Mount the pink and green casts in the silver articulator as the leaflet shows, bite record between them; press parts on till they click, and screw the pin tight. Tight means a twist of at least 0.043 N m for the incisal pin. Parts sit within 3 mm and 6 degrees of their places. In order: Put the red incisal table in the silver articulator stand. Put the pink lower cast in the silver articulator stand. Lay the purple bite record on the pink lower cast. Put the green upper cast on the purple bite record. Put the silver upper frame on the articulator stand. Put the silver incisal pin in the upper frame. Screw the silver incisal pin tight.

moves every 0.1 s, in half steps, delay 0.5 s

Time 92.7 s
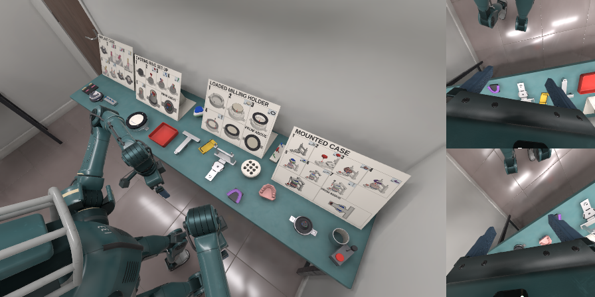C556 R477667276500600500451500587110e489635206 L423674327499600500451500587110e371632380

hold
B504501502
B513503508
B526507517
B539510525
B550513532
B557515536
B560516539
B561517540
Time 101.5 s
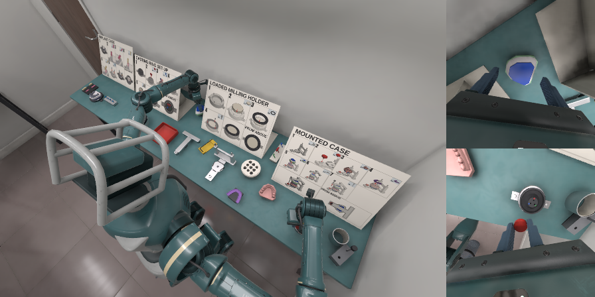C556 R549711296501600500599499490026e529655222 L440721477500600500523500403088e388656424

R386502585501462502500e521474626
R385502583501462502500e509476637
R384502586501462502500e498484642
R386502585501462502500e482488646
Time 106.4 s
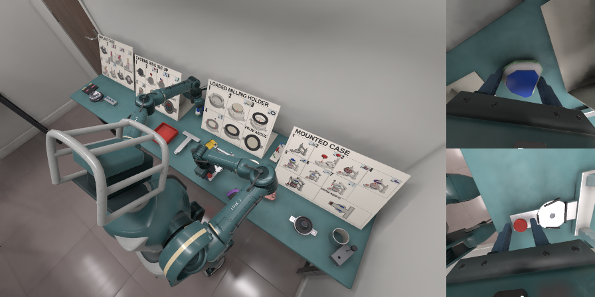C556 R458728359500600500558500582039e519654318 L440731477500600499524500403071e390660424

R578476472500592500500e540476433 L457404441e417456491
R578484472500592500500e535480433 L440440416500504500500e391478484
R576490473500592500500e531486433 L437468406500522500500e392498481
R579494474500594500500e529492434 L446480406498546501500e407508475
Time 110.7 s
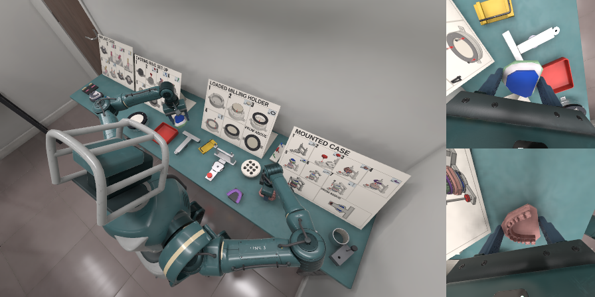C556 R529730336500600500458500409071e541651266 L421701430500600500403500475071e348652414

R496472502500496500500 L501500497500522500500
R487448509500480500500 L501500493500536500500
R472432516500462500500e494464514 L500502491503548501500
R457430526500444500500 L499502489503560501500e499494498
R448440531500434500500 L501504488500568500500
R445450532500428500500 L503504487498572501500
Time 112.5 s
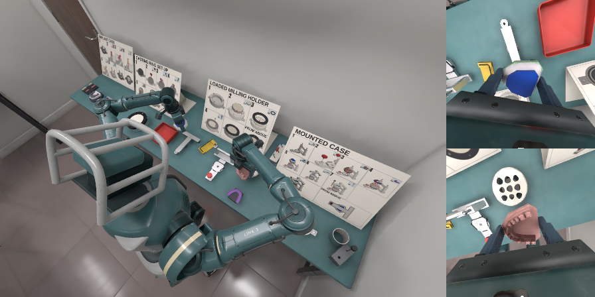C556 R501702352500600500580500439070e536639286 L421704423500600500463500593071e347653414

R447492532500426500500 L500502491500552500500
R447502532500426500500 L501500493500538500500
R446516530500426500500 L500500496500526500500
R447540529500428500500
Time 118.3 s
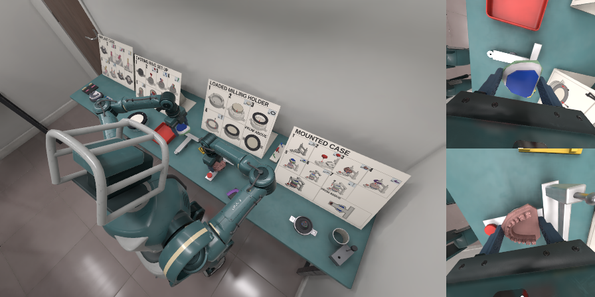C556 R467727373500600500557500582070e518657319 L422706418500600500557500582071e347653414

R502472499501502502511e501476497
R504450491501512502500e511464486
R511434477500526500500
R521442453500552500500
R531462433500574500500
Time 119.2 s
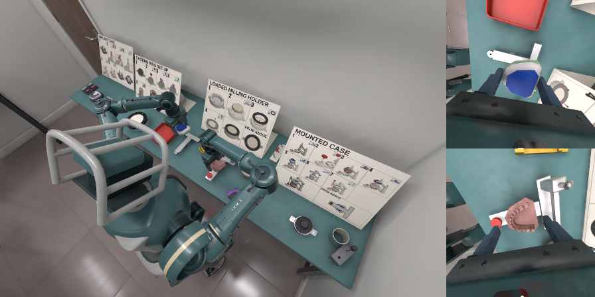C556 R469717371501600500565500576089e520650317 L422706418500600500557500582071e347653414

R536494421500590500500e528482423
R535498424498588501500e526484419
R531508433498578501500
R526520444498562501500
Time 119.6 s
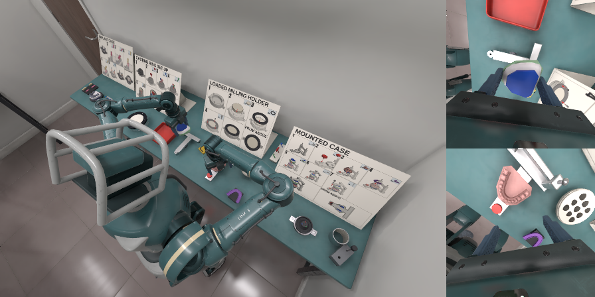C556 R476711356500600500596500527089e529645304 L422706418500600500557500582071e347653414

R516524465500540500500
R507524483500520500500
R502514495
hold
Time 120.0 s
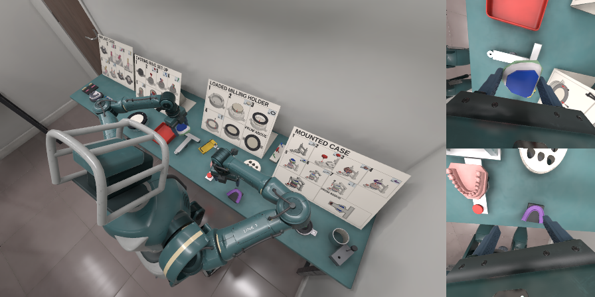C556 R484710339500600500592500462089e536642287 L422706418500600500557500582071e347653414

hold
hold
hold
R500512500
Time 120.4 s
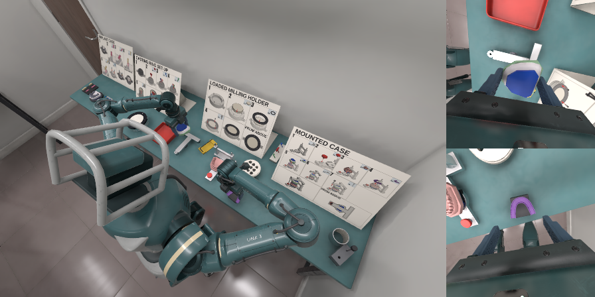C556 R487714331500600500576501435089e539644278 L422706418500600500557500582071e347653414

R502528499
R503548496499500498500
R502564495
R502562495
R501552497500498500500e502522508
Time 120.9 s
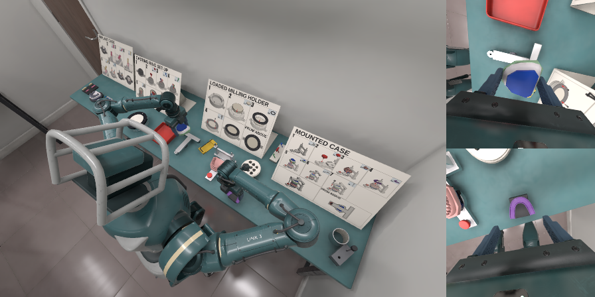C556 R487715331500600500576500434089e539644278 L422706418500600500557500582071e347653414

R500534500
R500522500
R500510500
R500504500
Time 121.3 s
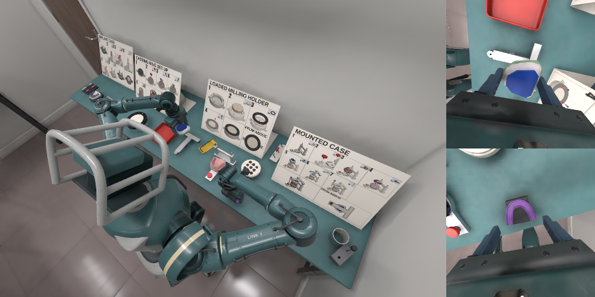C556 R488726330500600499576499434089e539649280 L422706418500600500557500582071e347653414

hold
hold
R500500500500500500470
hold
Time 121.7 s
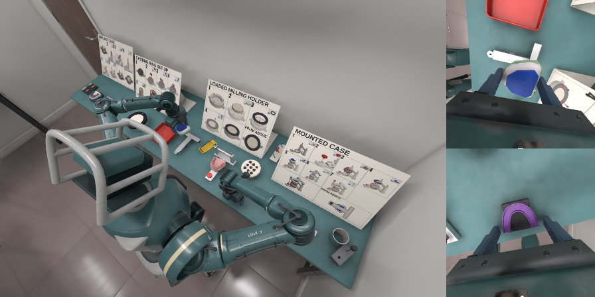C556 R488732330500600499576500435089e539653281 L422706418500600500557500582071e347653414

hold
hold
hold
hold
hold
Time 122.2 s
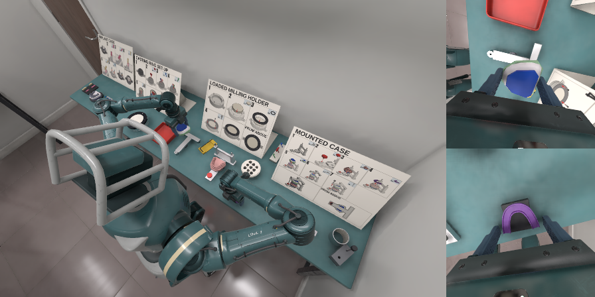C556 R488733330500600500576500435084e539654281 L422706418500600500557500582071e347653414

hold
R500486500
R500468500500498500500
R498440505500488500500
R493420513500476500500
R490418525500454500500
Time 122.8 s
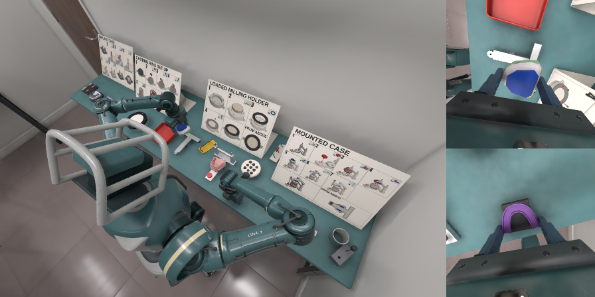C556 R488733330500600500576500435073e539654281 L422706418500600500557500582071e347653414

R488436533500434500500
R486458539500424500500
R486476539500422500500e487488536
R485488537500424500500
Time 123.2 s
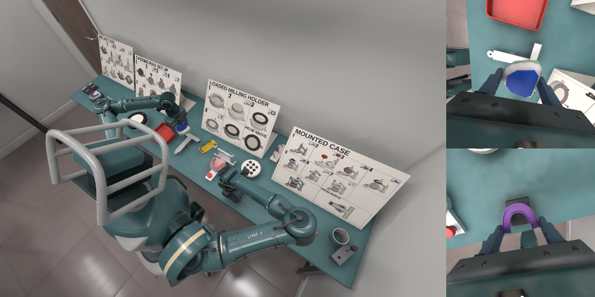C556 R487724331500600500580500440073e539650280 L422706418500600500557500582071e347653414

R486494539500424500500
R486500539500424500500
R486502539500422500500
R485500537500422500500
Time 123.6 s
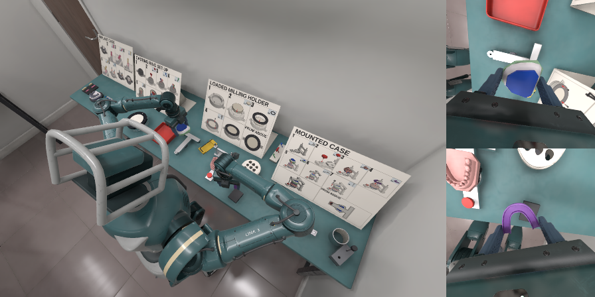C556 R485712338500600500599500483073e537644284 L422706418500600500557500582071e347653414

R485500537500424500500
R486500539502422499500
R486500539502422499500e483504533
R485500537500422500500e484502530
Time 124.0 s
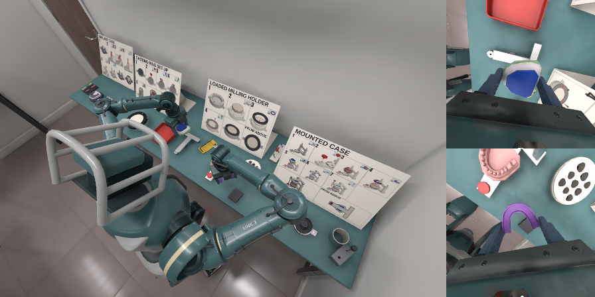C556 R482711346500600500592500539073e534644292 L422706418500600500557500582071e347653414

R485502537500424500500
R485502537500424500500
R487500536500424500500
R485500537500422500500
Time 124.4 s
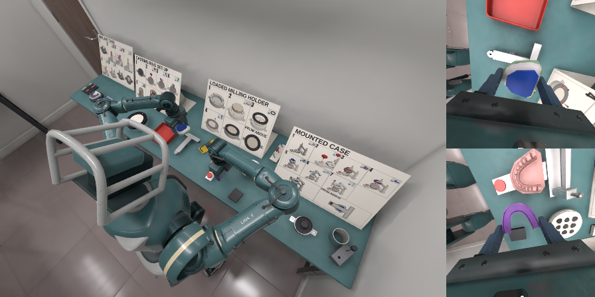C556 R478711354500600500556500583073e531646300 L422706418500600500557500582071e347653414

R486500539500422500500
R486500539500424500500
R487500536500424500500
R489500530502432499500
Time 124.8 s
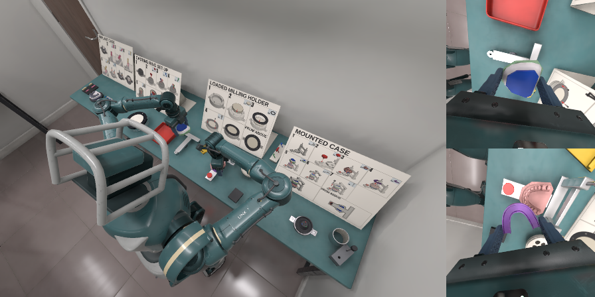C556 R475711362500600500503500600073e527648307 L422706418500600500557500582071e347653414

R489500528502444499500
R492500520500460500500
R496500513500472500500
R496500506500486500500
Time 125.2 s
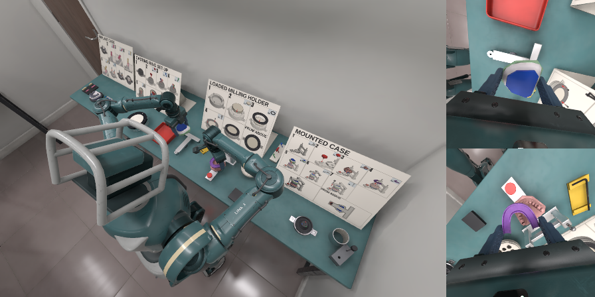C556 R472711370500600500449500586073e523650313 L422706418500600500557500582071e347653414

hold
hold
R502500499500500500500
hold
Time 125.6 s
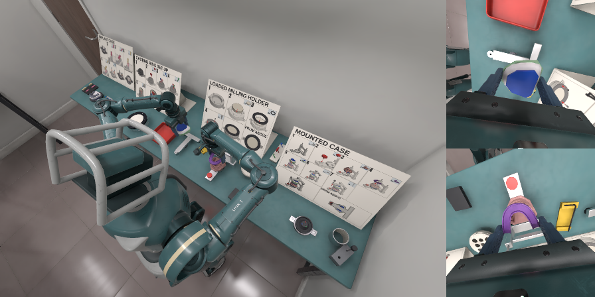C556 R470711375500600500423500563073e519651318 L422706418500600500557500582071e347653414

hold
hold
R500512500500498500500
R502526499
R502538499
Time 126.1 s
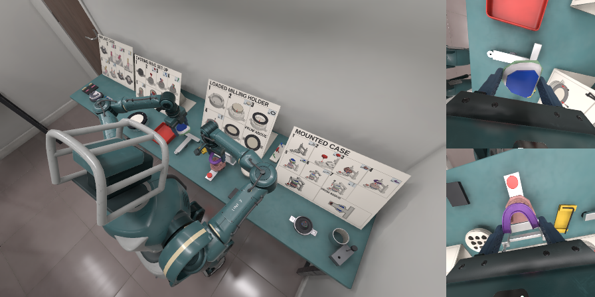C556 R470711375500600500419500558073e518651318 L422706418500600500557500582071e347653414

R502540499
R500534500
R500524500
R500514500
R500510500
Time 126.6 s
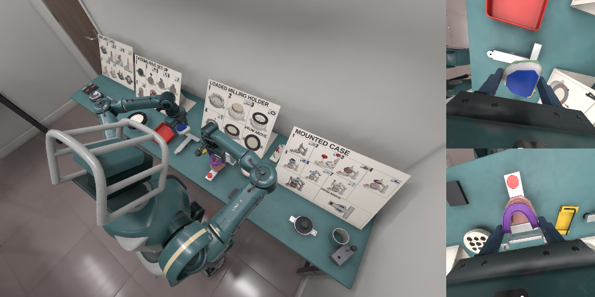C556 R470713375500600500418500557073e519653318 L422706418500600500557500582071e347653414

hold
hold
hold
R500502500
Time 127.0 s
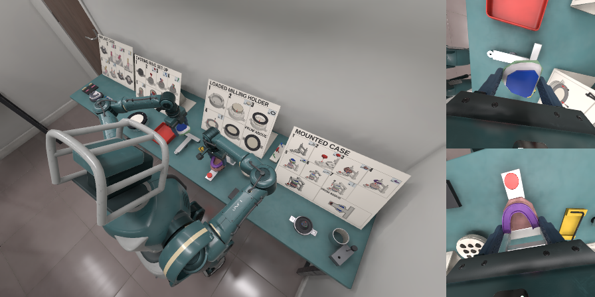C556 R470720375500600500418500558073e519657319 L422706418500600500557500582071e347653414

hold
hold
R500502500500500500514
R500502500500500500511
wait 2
R499492498 L502492499
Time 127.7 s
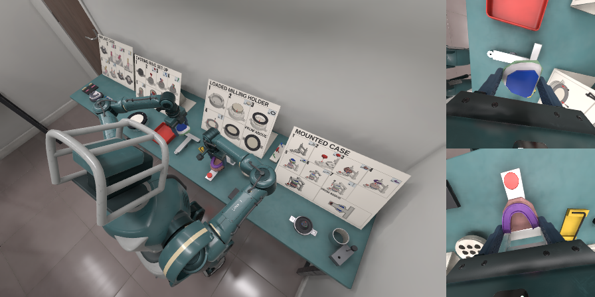C556 R470721375500600500418500558073e518657319 L422706418500600500557500582071e347653414

R499480498 L503482496
R502458499500500500460 L514472484
R505430497500502500460 L534464465
R521412485500508500460 L556466442e563462522
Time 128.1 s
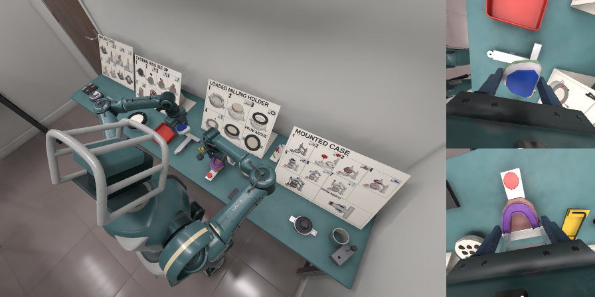C556 R470722376500600500418500558084e518657319 L422706418500600500557500582071e347653414

R545408464500516500465 L576474424
R569428442500526500500 L585482412
R588462426500534500500e559472405 L588484408
R600488418498538501500 L588486408
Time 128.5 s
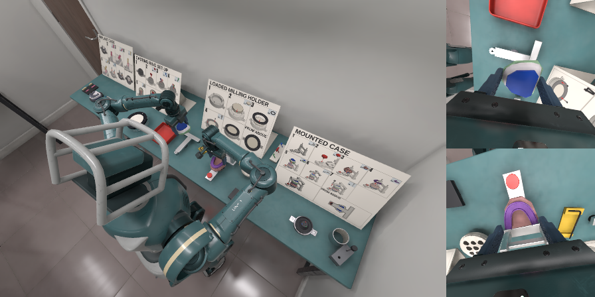C556 R470717375500600500418500558075e519655318 L423703417500600500557500582071e348652415

R603498416498538501500 L588486408e622460497
R602500414500540500500 L586492409e622466488
R604498414500540500500 L584500413e619474478
R602498414498538501500 L569520429e599494479
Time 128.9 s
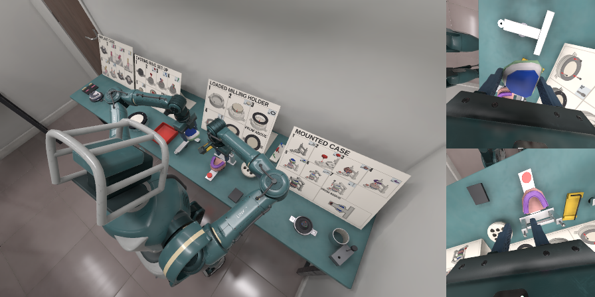C556 R481699366500600500428500569035e525646309 L440697400500600500557500582071e366644420

R602500414498538501500 L544542455e567510486
R602498414499540498500 L525550478e538518494
R602498414499540498500 L510540493499502498500e517514498
R604498414497540499500 L502524499
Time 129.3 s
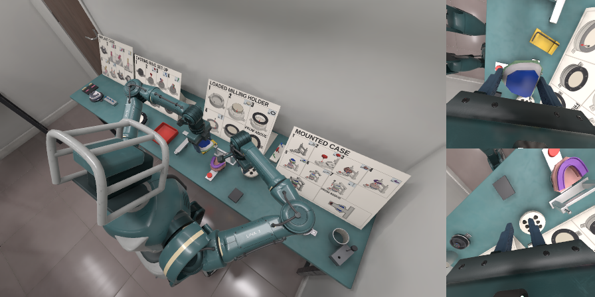C556 R501698351500600501447499585031e537645285 L457694383500600501557500582071e392636420

R603498416497538499500
R604498414499540498500
R604498414500540500500 L500498500
R602500414500538500500
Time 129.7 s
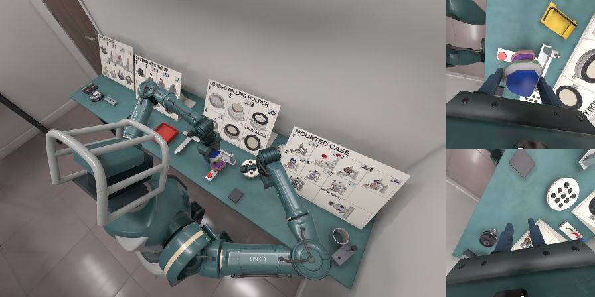C556 R525697331500600501477499597031e540647260 L468703372500600500557500582071e408637417

R602500414499538498500
R601498415499540498500
R601498415499540498500e488496477
R602498414499538498500e494496488
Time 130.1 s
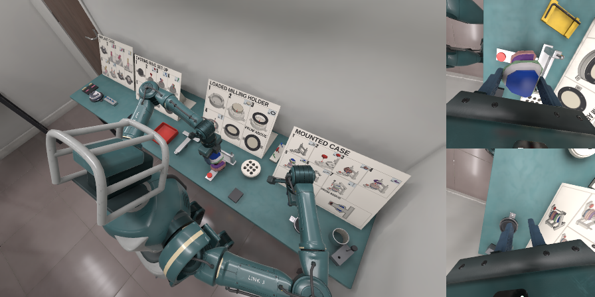C556 R548697313500600500507500600031e538651241 L468705372500600500558500581071e409638417

R600498418499538498500
R586498427497534499500
R569498445497526499500
R552498460499520498500
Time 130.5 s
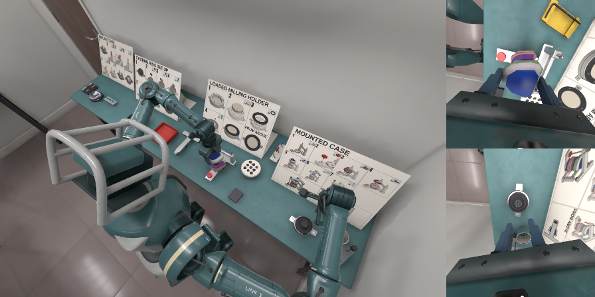C556 R567697298500600501532500595031e534653231 L468705372500600500558500581071e409638417

R539498471499514498500
R526498480499508498500
R512500492499504498500
R504500498
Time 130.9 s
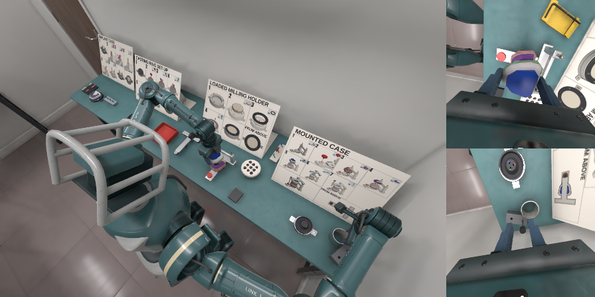C556 R588696281499600500556500583031e534653230 L468705372500600500558500581071e409638417

hold
hold
hold
R498510501 L499508503
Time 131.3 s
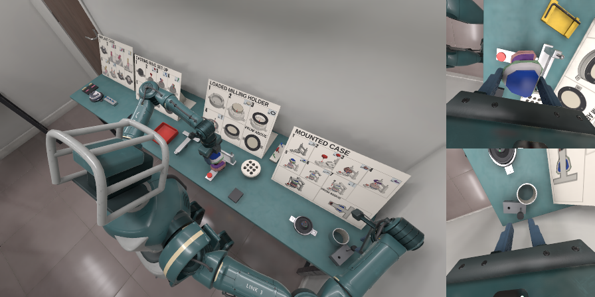C556 R597696274500600500566500575031e535653233 L468705372500600500558500581071e409638417

R498522501 L500520504
R498538501499500498500 L501532506498500501500
R497550499 L501538506
R497548499501500497500 L500534504
R499540498 L499524503
R500526500 L500514500
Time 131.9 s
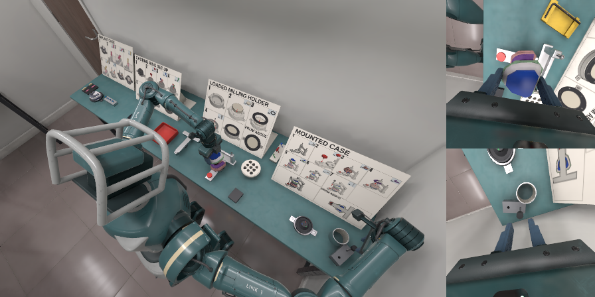C556 R597696274500600500566500575031e535653233 L468705372500600500558500581071e409638417

R500518500 L500510500
R500510500 L500508500
L500506500
hold
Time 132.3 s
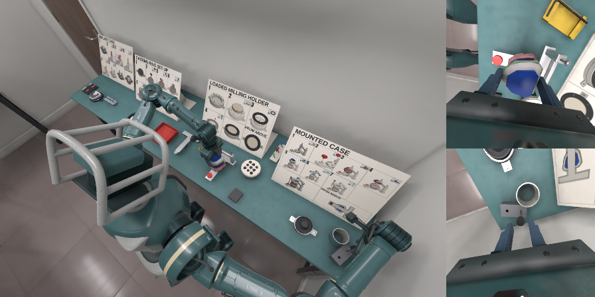C556 R596706274501600500566500575031e534655231 L468713374500600499558501581071e409642418

hold
hold
L500500500
hold
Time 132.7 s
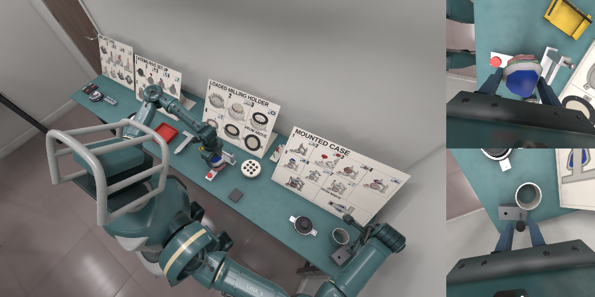C556 R596710274502600500566499575031e534657231 L468715374500600499558501581071e410644418

hold
R500498500500500500475 L500502500500500500514
L500502500500500500510
hold
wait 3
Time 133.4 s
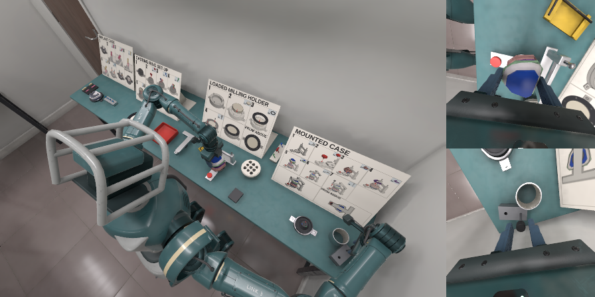C556 R596710274502600500566499575031e534657231 L468715374500600500558501581071e410644418

hold
hold
R500488500 L500486500
R500472500 L500468500500498500467
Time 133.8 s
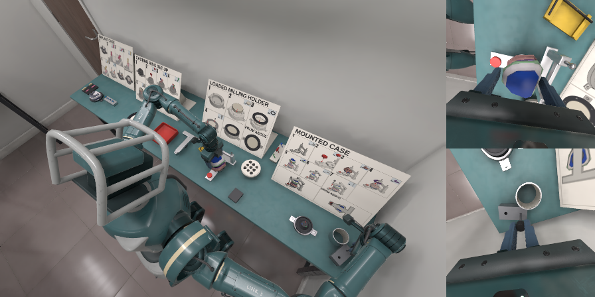C556 R596710274502600500566499575016e534657231 L468716374500600500558501581081e410644418

R499444503 L496440504500496500500
R490424507500494500500 L486422512500488500500e470456497
R460416523500474500500e492476488 L459432539500460500500
R427424537499452503500 L430458569500432500500
R404444549499436503500 L412492587500414500500
R395466553499428503500 L407516594500410500500
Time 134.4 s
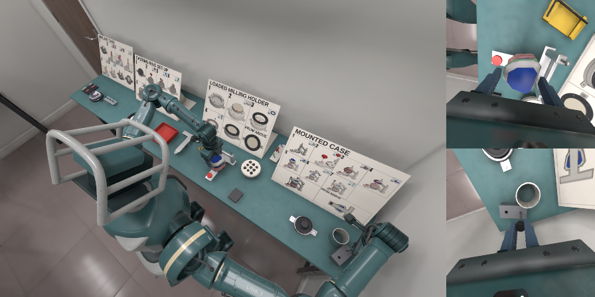C556 R597708274502600500566499575016e534656231 L468713374500600500558500582078e409643418

R393484554501426502500 L407526594498408501500
R389494556501426502500 L406528593498406501500e369538490
R388498557499426503500 L406528593501408502500e377536479
R390500558499426503500 L411528590501412502500
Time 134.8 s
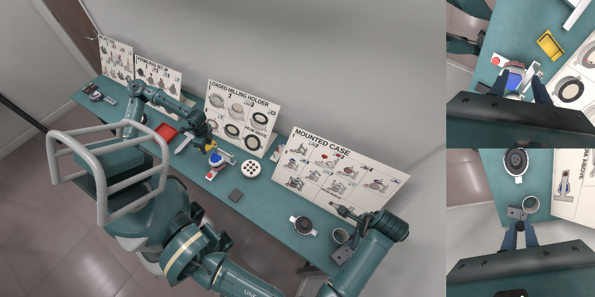C556 R586690279502600500546499589016e533652229 L457699384500600500525500597048e395636420

R390502558500424504500 L426536576501426502500
R388502557500424504500e511486521 L444542558501444502500
R388502557501426502500 L467538532503470501500
R388502557501426502500 L487528513502488499500
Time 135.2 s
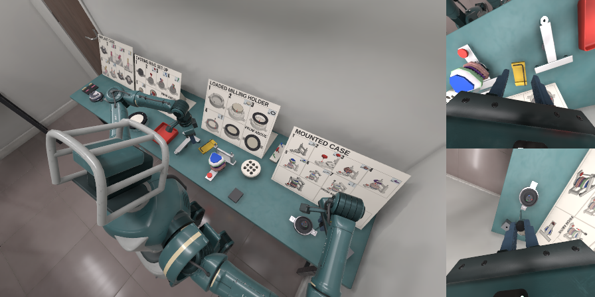C556 R566686288502600501500499600016e530652225 L439704401500600499466501594048e367643420

R388502557499424503500 L497516504
R389500556499426503500
R390500558501428502500e520468579
R391502555501428502500
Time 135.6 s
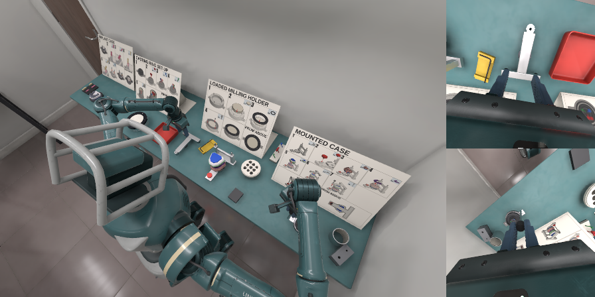C556 R540686301501600500442500582016e532651228 L422712418500600499420500560048e349652415

R405500548501438502500
R423502539499450503500
R446502527501464502500 L500500500
R465500515501478502500
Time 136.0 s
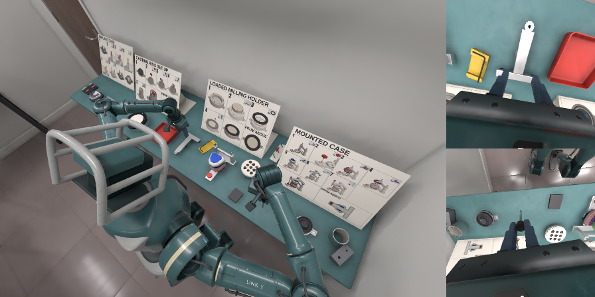C556 R519686311501600500411501546016e537647239 L421715418500600500419500558048e347653414

R483500506501490502500
R495500503500496500500
hold
hold
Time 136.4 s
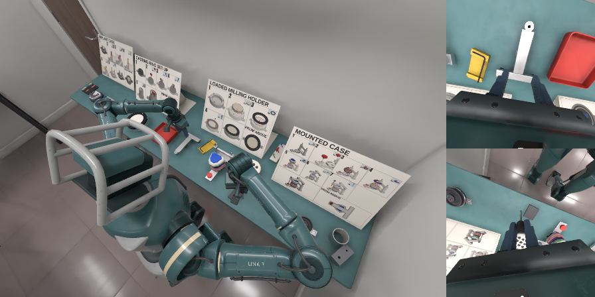C556 R498687321501600500400501499016e539641257 L421715418500600500419500559048e347653414

hold
L500512500
L502528499
L502550499501498502500
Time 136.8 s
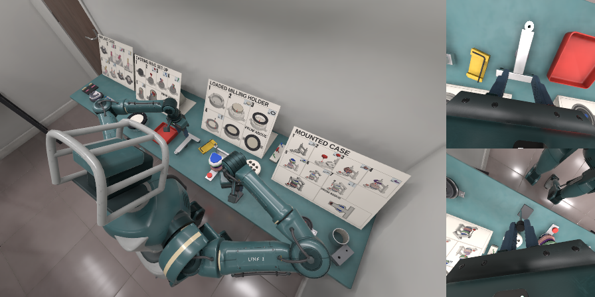C556 R495687322500600500400500492016e539641262 L421715418500600500419500559048e347653414

L502566499
L502566499
L502556499
L502538499
L500524500
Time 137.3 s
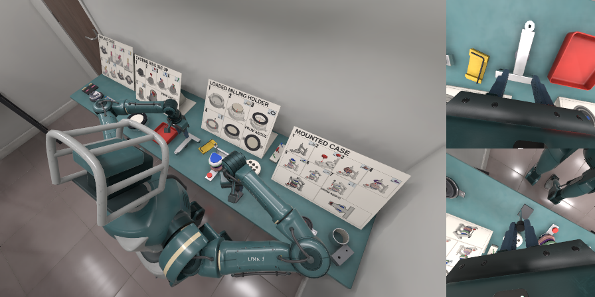C556 R495687322500600500400500491016e539641262 L422718418500600500419500559048e347654414

L500512500
L500504500
hold
hold
